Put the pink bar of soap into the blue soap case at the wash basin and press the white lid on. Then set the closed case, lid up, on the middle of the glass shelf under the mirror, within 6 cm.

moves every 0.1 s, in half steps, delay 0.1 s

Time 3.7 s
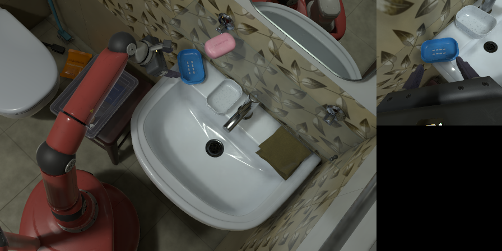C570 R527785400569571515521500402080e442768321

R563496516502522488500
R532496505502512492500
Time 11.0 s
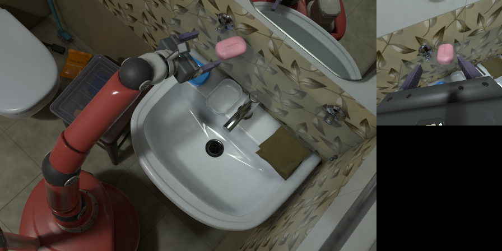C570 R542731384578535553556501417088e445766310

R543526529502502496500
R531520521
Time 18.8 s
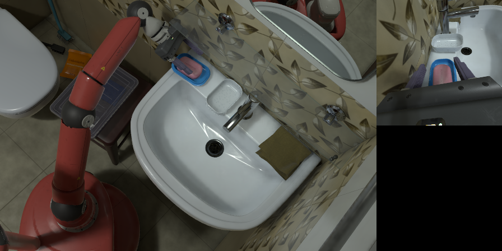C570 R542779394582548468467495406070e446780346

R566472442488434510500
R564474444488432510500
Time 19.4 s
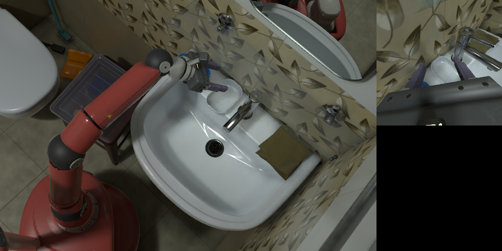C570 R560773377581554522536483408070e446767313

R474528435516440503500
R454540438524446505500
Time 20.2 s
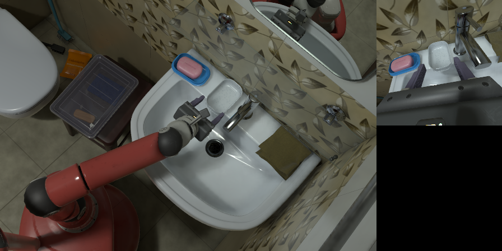C570 R550782362560549564573500432070e436764289

hold
hold
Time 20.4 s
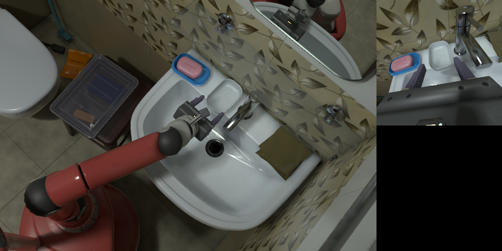C570 R550782362560548564573500432070e436764289

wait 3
R500500502
hold
hold
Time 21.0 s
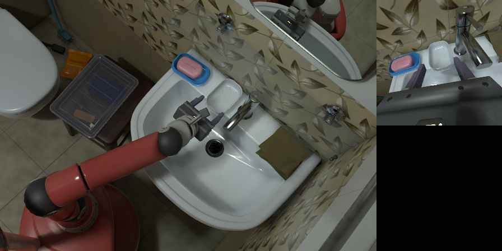C570 R550783362560548564573500432070e436764289

hold
R499482524506490490523
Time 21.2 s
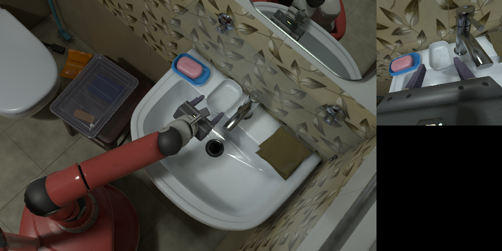C570 R550783362560548564573500432070e436764289

R498464548513480480500
R500460570519472473500
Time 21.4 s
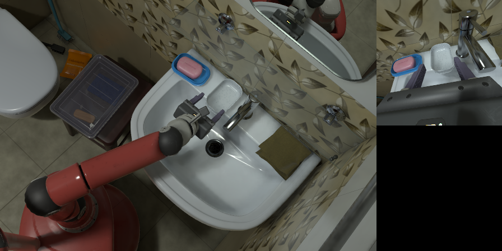C570 R550779367558542570578498437085e437764290

R504470570523476471500
R517516533521496483500
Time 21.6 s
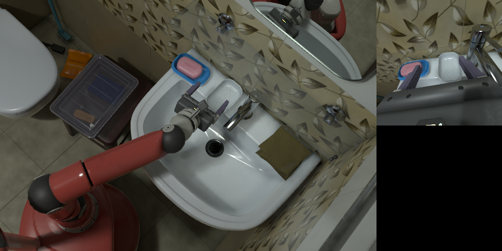C570 R550776374555530578583494444093e439764293

R526562487514516496500
R531586467510522504500
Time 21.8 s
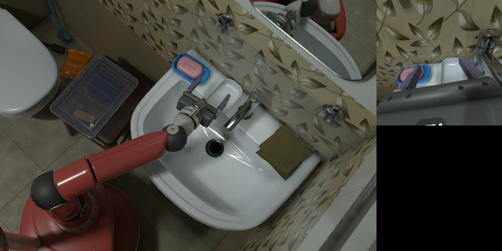C570 R553782374559525577580496440093e439764292

R531584477512520502500
R532564501514514494500
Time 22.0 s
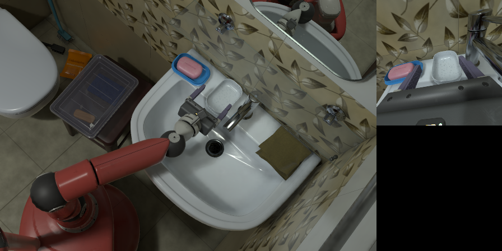C570 R556790371564523573575500434093e440764293

R531544521516506489500
R531522529514502486500
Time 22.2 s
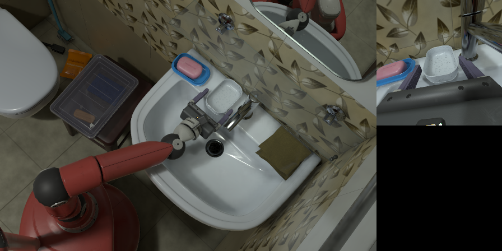C570 R560796373567516573574501432093e442765299

R527510527510502490500
R515500517506502494500
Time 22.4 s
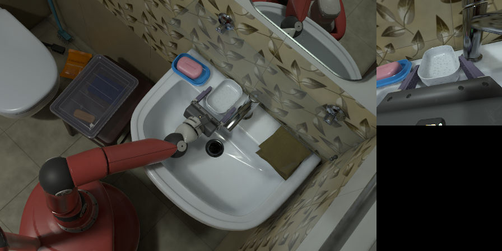C570 R563797376567511573573500432093e444765305

hold
R500496498
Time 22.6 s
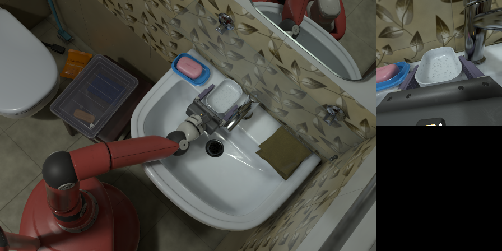C570 R563797377568510573573501432093e445766307

hold
R500498498500500500493
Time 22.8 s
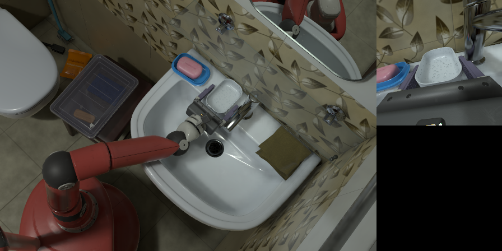C570 R563797377568510573573501432093e445766307

hold
R498498500500500500493
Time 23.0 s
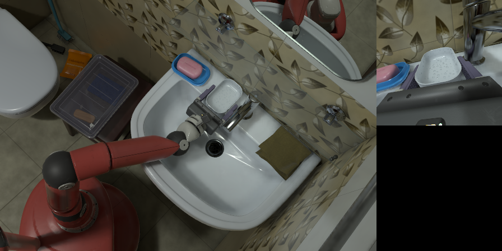C570 R564797377568510573573501432086e445766307

hold
R498498500500500500493
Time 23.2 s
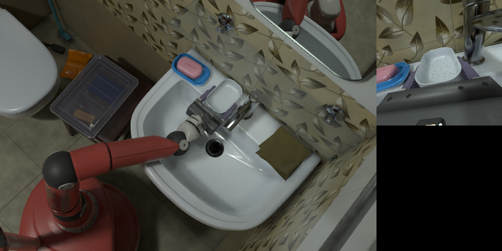C570 R563797377568510573573501432080e445766307

hold
R498498498
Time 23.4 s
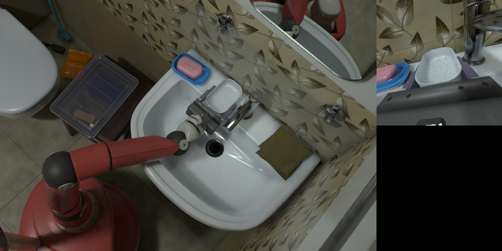C570 R563797377568510573573501432078e445766307

R484484497
R466464497500502502493
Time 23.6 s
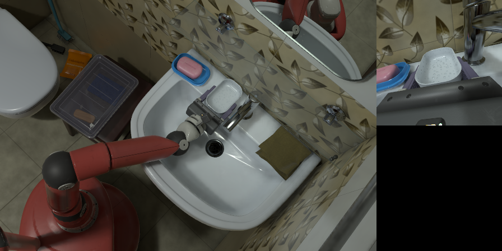C570 R563796377568510573573501432078e444765305

R454448496507512516500
R452442500517524535500
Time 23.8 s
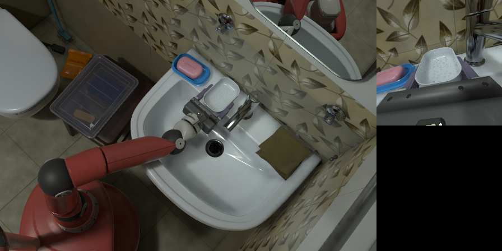C570 R557790376571513569569509428078e441765297

R460446501521530543500
R468454499521530541500
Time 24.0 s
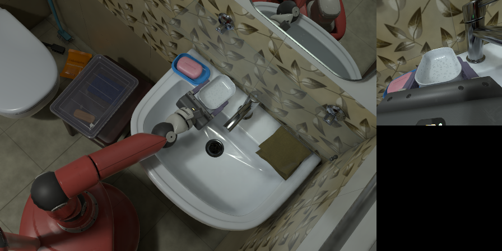C570 R553785377575517564561521423078e439765289

R472460499523532539500e513506456
R468460501527536539500
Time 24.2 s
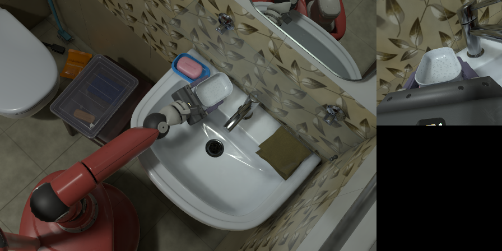C570 R551781377579523557548535420078e441765284

R466458501533542541500
R466462503537544539500
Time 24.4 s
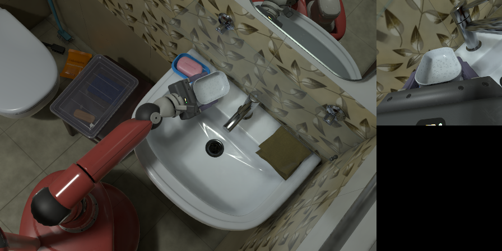C570 R547777377583529548530550419078e440765284

R468468503541546533500
R472478505547546528500
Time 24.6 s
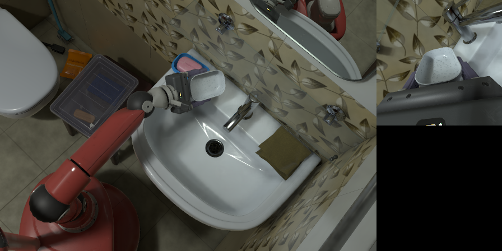C570 R543773377586534537505567426078e439765287

R474484505551546522500
R478492507553546518500
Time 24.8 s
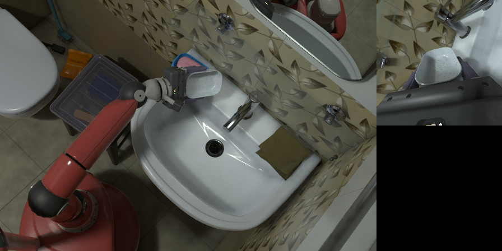C570 R541772378589535531492577436078e438765290

R480496507556546512500
R480500509556546508500
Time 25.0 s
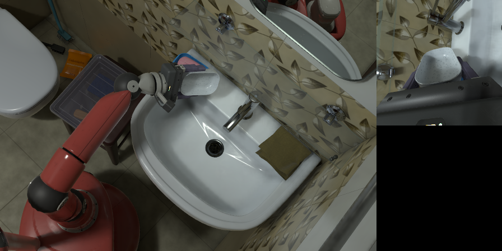C570 R539771378591534523479587455078e438764293

R478500507558544504500
R478500505558544502500
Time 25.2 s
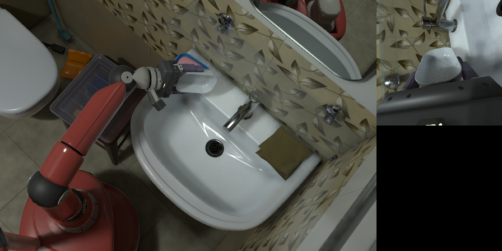C570 R536771380594531513471594483078e438764296

R478502505560542498500
R476502505560540494500
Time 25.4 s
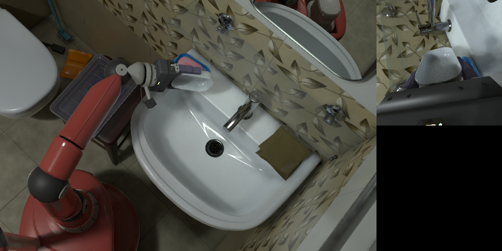C570 R534772380595529506471596501078e437764300

R474504505560540490500
R472504503560538488500
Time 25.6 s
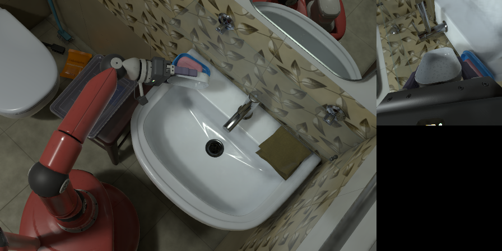C570 R531772381597525499476594525078e437765303

R470506503561536484500
R468506501561536480500
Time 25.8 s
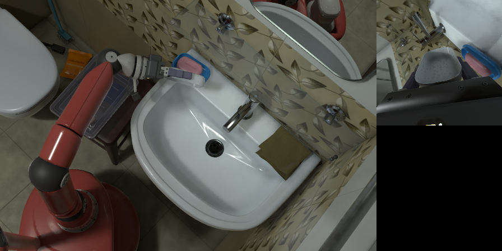C570 R527773381597520489489584553078e437765306

R466508501561534478500
R464508499561530474500
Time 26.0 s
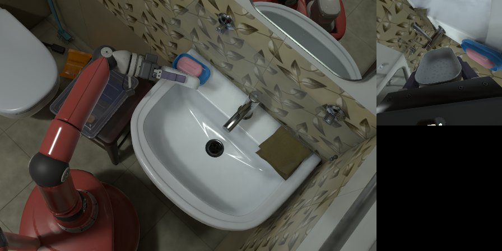C570 R525774382597516483499575566078e437765310

R464510497559528470500
R462510499559528468500
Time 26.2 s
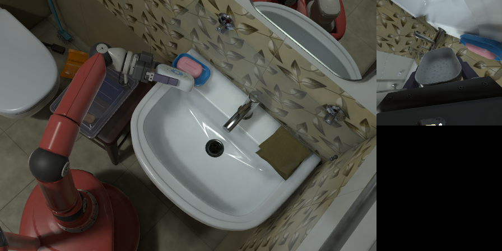C570 R521774381597510476513559580078e436766312

R462510501559526466500
R464508499557522464500
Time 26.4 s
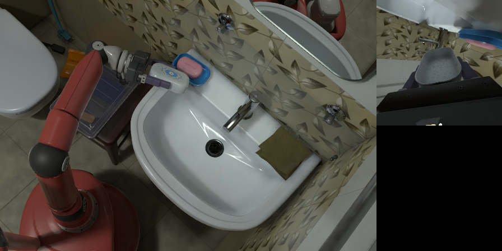C570 R517776382595504469527539588078e436767317

R464508497551520464500
R470508497541516469500
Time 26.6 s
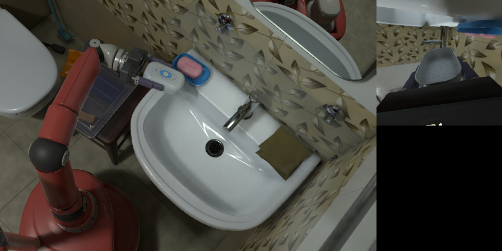C570 R513777382593499463537517591078e435767320

R480506499531512477500
R490502498516506487500
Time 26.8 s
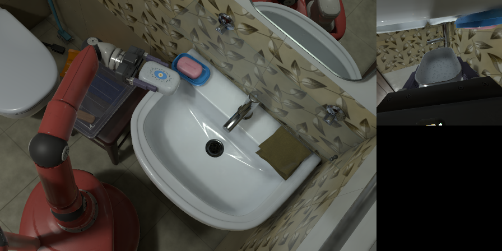C570 R510778382590494457543501590078e435768323

hold
hold
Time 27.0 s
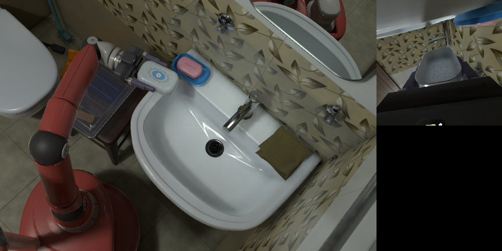C570 R510777382590494457543500590078e435768323

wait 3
R502498498
hold
hold
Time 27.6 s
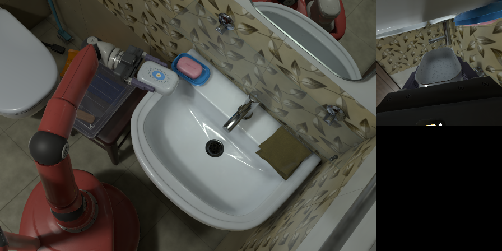C570 R510777382590494457543500590078e435768323

hold
R530504511506504500500
R559508526510508498500
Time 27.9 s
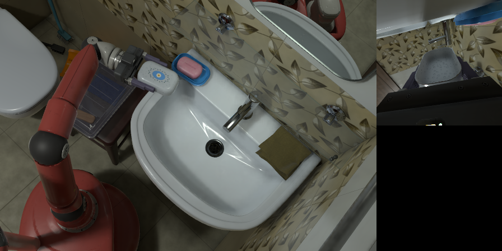C570 R512777382590495456544499590078e435769325

R585512541514512496500
R594512547516514497500
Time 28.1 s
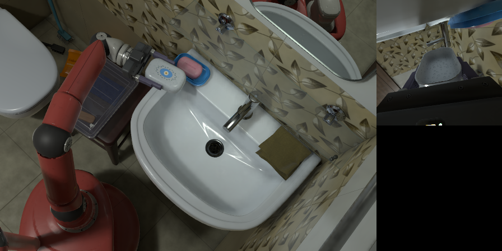C570 R520779387588496452548494588078e437772334

R596512547516512497500
R587514541514510496500
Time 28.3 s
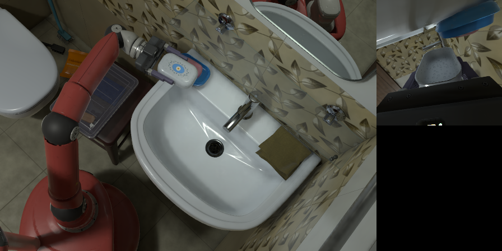C570 R532781393585498447553487584078e442778344

R559518526510508496500
R532526513
